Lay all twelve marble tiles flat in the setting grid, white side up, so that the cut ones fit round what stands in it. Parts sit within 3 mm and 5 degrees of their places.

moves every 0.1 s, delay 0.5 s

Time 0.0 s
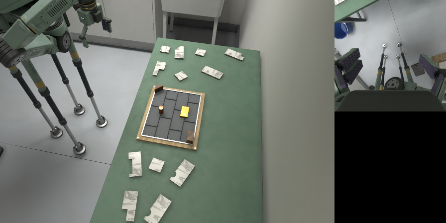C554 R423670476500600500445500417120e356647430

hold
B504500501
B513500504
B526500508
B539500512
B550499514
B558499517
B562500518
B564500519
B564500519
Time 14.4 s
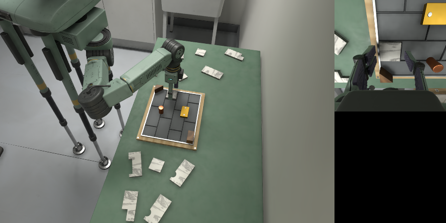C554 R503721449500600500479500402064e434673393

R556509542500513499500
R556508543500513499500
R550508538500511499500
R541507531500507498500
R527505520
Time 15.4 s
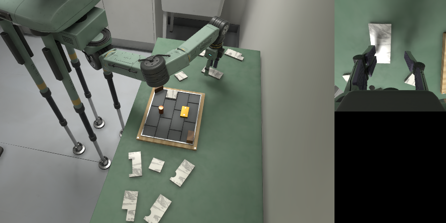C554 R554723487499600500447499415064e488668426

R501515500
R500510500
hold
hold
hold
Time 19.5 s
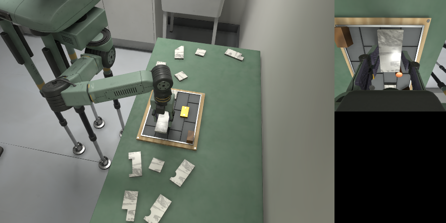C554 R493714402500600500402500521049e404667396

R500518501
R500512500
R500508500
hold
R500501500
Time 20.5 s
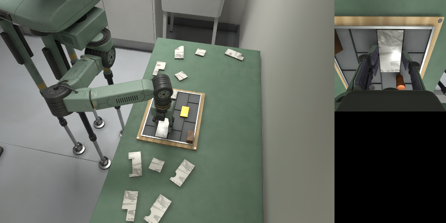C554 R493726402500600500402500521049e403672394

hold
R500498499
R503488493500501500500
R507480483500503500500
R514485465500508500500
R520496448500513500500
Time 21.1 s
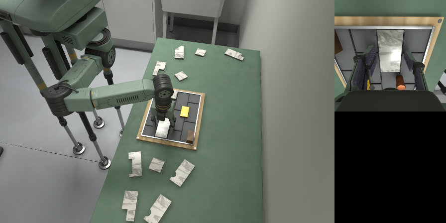C554 R493726402500600500402500521063e404672394

R524504440500516500500
R525506437499517500500
R525507436499517499500
R523507439499516499500
R519506449498512499500
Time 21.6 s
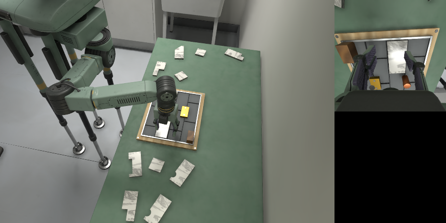C554 R497720392500600501404499528063e407670394

R515504461498507500500
R509502479
hold
R500501499
hold
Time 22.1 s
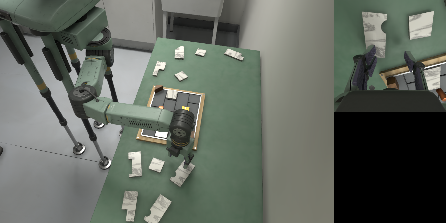C554 R510723360500600502417499555063e425673392

R500502499
R500508500500501500500
R500515500
R500515500500501500500
R500510500
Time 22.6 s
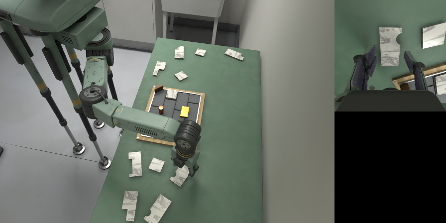C554 R513723352500600500419500558063e433674393

hold
R500501500
hold
hold
R500500500500500500477
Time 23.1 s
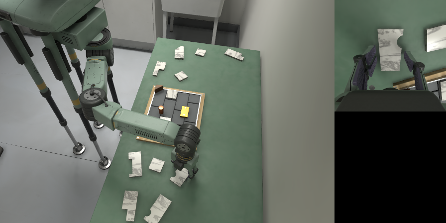C554 R513729352500600500419500559063e433677392

hold
hold
hold
hold
hold
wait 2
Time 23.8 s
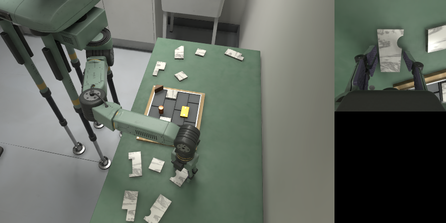C554 R513729352500600500419500559053e433677392

R500492500
R500479500
R499467508500499499500
R497462521500496500500
R493471536500493500500
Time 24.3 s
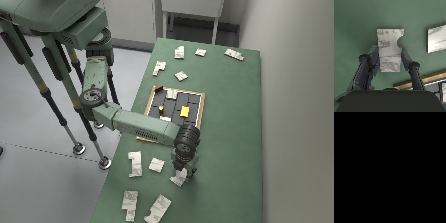C554 R513729352500600500419500559049e433677392

R491485550500491500500
R489497558500490501500
R489500560501490501500
R489500562502490500500
R489500560502490500500
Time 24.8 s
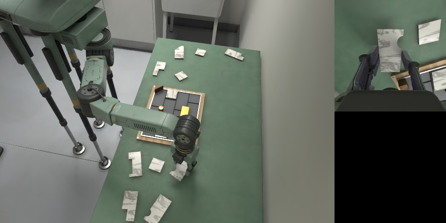C554 R512718356500600500418500557049e431671393

R489500561501489501500
R489500562501489501500e493493503
R489500563501490500500e494493503
R489500561501491500500e499493503
R491500554501493501500
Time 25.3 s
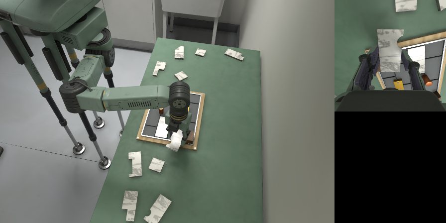C554 R507714385500600499409501542049e418667394

R493500544502495501500
R496500528
R498500513
hold
R500500500500500500500
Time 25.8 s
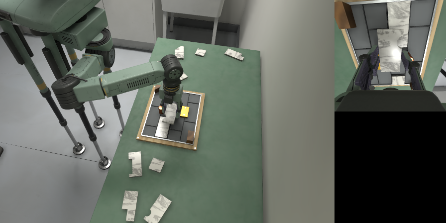C554 R500714420500600499403500523049e414662396

hold
R500506500
R500518499
R500524499
R500521500
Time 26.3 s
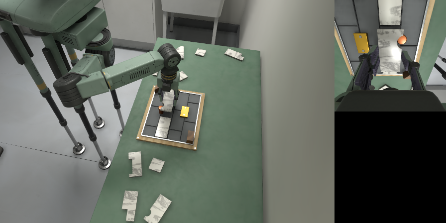C554 R499714430499600500402499521049e416662396

R500515501
R500510501
R500506500
hold
R500500500
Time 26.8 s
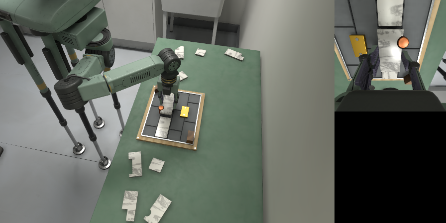C554 R499721429499600500402499521049e416664395

hold
hold
R500500500500500500514
hold
hold
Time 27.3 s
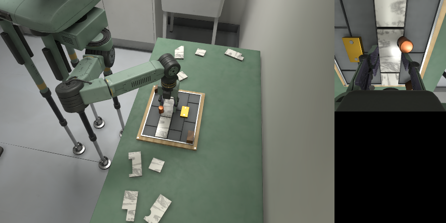C554 R499726429500600500402500521049e416667394

hold
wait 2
R500492500
R500477500
R502472513
R506478536e521490503
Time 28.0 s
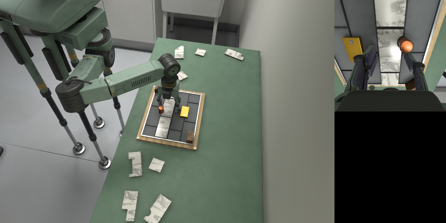C554 R499726429500600500402500521063e416667394

R509488554500498500500e537498501
R510496562500497500500e545496504
R510499563500497500500e553501506
R510500565501497500500e557503510
R510502564501496500500e556498516
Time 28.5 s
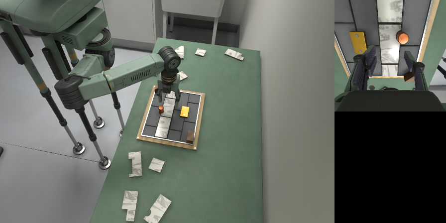C554 R499717433500600500402500521063e416663395

R510505563501496500500e560503520
R510507563501497500500e561506524
R511509563501497500500e558500532
R510509562500497499500e556505536
R509508561500497499500e555511539
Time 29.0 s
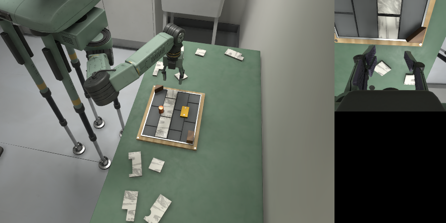C554 R505715466500600500401500516063e441662398

R510509564501496500500
R511509562501497500500
R509508557501498499500
R508506545501499499500
R506504529501499499500
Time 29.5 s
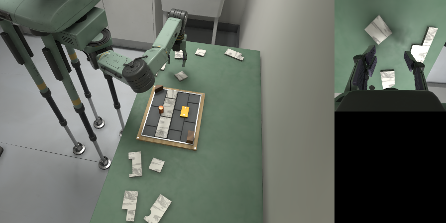C554 R510719499500600499400500509063e472663413

R503502512
hold
hold
hold
R500508500
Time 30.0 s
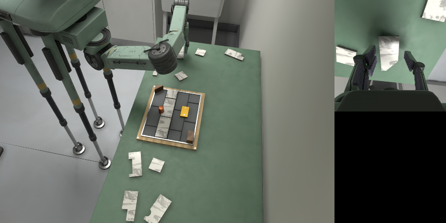C554 R514723527499600499400499505063e494663438

R500515499
R500515499
R501509499
R500504500
hold
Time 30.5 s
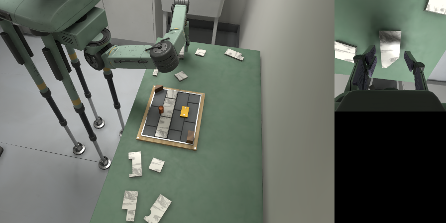C554 R515724529500600500400500505063e495664440

hold
hold
R501500500500500500477
hold
hold
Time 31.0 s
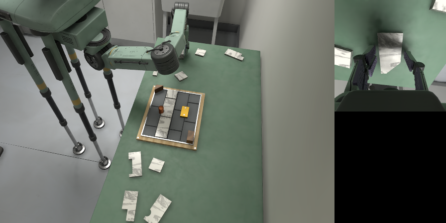C554 R515729528500600500400500505064e496666440

hold
hold
hold
hold
hold
R499492500
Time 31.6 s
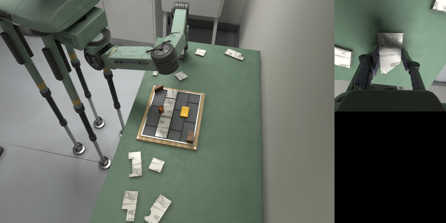C554 R515729528500600500400500505050e496666440

R499477499
R496466487
R490464468500501499500
R484474451500502499500
R481485441499503499500
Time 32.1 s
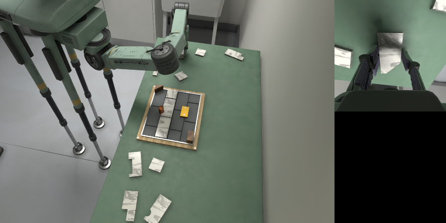C554 R515729528500600500400500505049e496666440

R480495439499504499500
R480499438499504498500
R480500437499504498500e447518453
R479500437499504499500
R480501438499504499500
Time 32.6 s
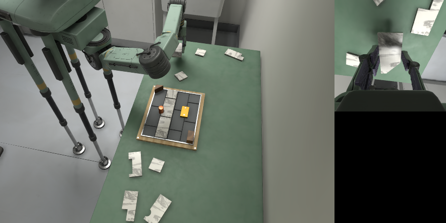C554 R510714513502600501400502507049e486660429

R480501438499504498500e431514470
R480500437499504498500e423508477
R479500438499504499500e421503486
R481500444499503499500e428502494
R485500454e448506499
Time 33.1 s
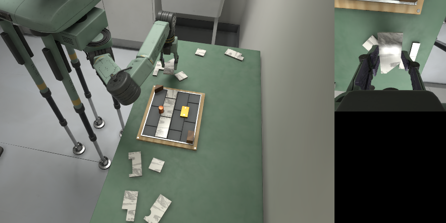C554 R499713481506600500401506514049e459667403

R490500469e469508500
R496500486
hold
hold
hold
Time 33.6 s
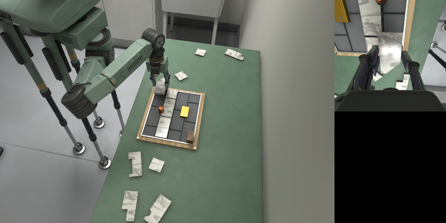C554 R489713450510600499403510520049e420673392

R500513500
R500524500
R500524500
R500518500
R500512501
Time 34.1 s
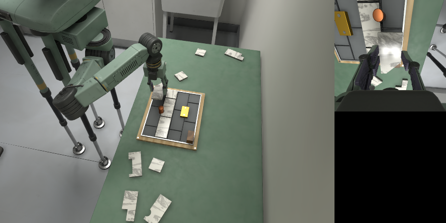C554 R488713444509600498403510520049e412675392

R500508501
R500504500
hold
hold
R500500500500500500514
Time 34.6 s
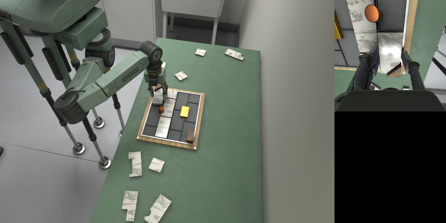C554 R488724444509600498403510520049e412680391

hold
hold
hold
hold
hold
R500497500
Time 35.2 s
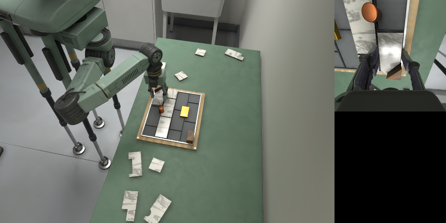C554 R488725444509600498403510520051e412681391

R500484501
R503472505500502500500
R516475522500510501500
R530486541501520503500
R539495552502529504500
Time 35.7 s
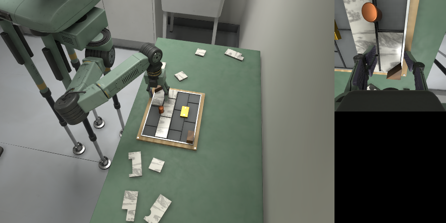C554 R488725444509600498403510520063e411681391

R539500553502534503500e574472522
R537508552503535503500e576500520
R535517549503533502500e568509521
R529520540503525501500e551505522
R522518531502516500500
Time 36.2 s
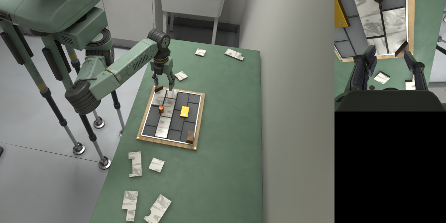C554 R498715459505600497411506545063e432663396

R512511516501508499500
hold
hold
hold
R500508500
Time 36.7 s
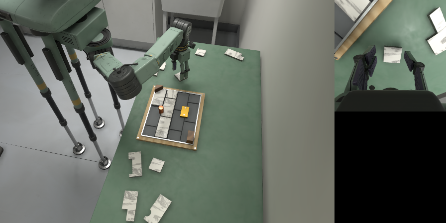C554 R514722482500600499443500582063e464663408

R500516500
R500515500
R500510500
hold
hold
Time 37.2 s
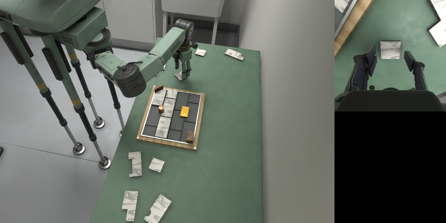C554 R515724483501600500446501584063e465663408

hold
R500500500500500501477
hold
hold
hold
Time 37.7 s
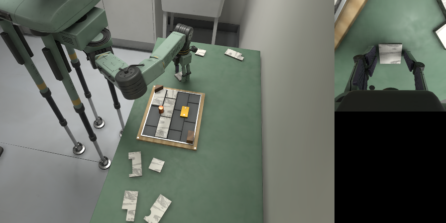C554 R516729483501600500446501584063e466665408

hold
hold
hold
hold
R500493500
R500479500
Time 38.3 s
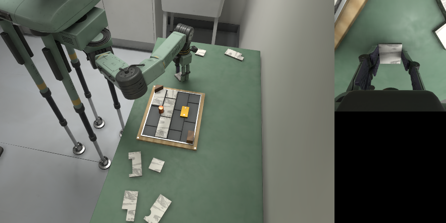C554 R516729483500600500445500584049e466665408

R497467492500502499500
R491463479500506500500
R484472465500510500500
R479487453500513500500
R476497446500515501500
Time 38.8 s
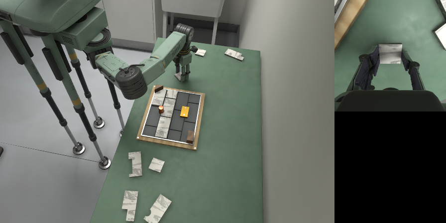C554 R516727483500600500445500584049e465664408

R475500443500517501500
R475500443500517501500
R476500445499516500500
R476500444499516500500
R475501443499517501500
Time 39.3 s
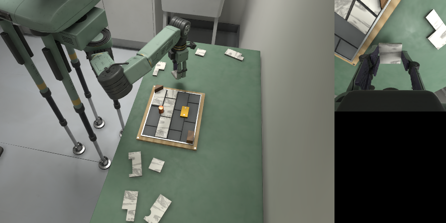C554 R510714470501600500457501590049e450660402

R475501444500516501500
R476500444499516500500
R475500442499516500500e459513504
R475500443499515501500e465511505
R478500449500512501500
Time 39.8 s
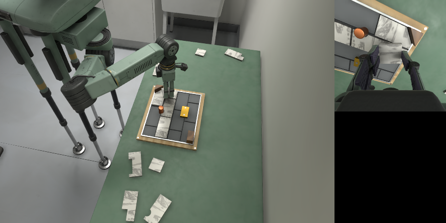C554 R497714440501600500486500599049e419665395

R483500461499506500500e480500507
R489500474499502500500e485494507
R495500488
hold
hold
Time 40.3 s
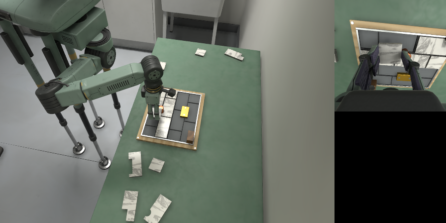C554 R483714410501600500515500599049e396671396

hold
hold
R501512500
R501524500
R500526500
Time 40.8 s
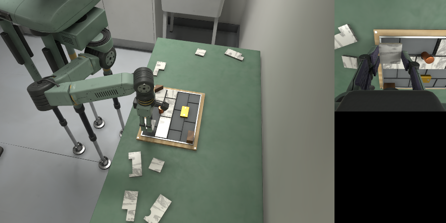C554 R478714398500600500520500598049e389670399

R500518500
R500512500
R500508500
R500504500
hold
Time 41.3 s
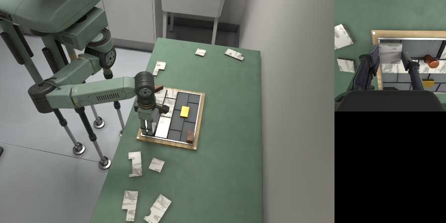C554 R479721398500600500520500598049e389673398

hold
R500500500500500500515
hold
hold
hold
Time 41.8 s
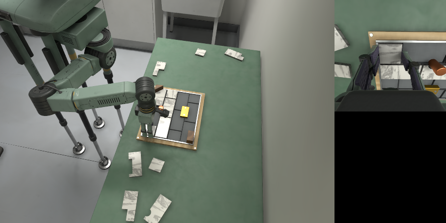C554 R478726398500600499520500598049e389676398

hold
hold
R500494497
R502483491500499500500
R505480475500492500500
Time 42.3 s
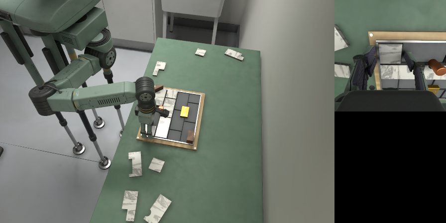C554 R479726398500600499520500598064e389676398

R508488455500482500500
R511499441500474500500e518500494
R511504438500470500500e521497494
R511504437499468500500e525501493
R511504436499467500500
R512505435499467500500
